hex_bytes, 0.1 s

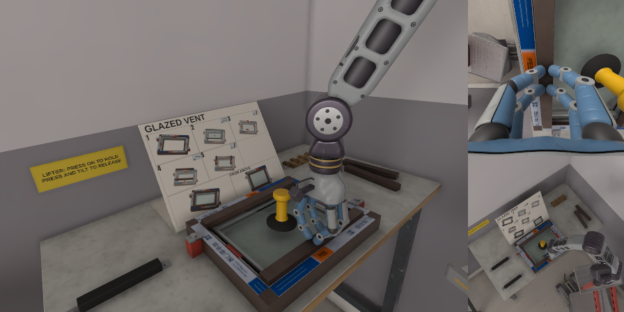R 160 363 445, 0 100 0, -60 0 80, 4, tips 18 -8 147, 18 12 147, -18 7 146, -18 -10 147. Base. Camera 429, -2 37 93, 100 6 0

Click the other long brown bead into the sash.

8018007C3800800800FFF8008008008007F37FD800800800800800800800800800
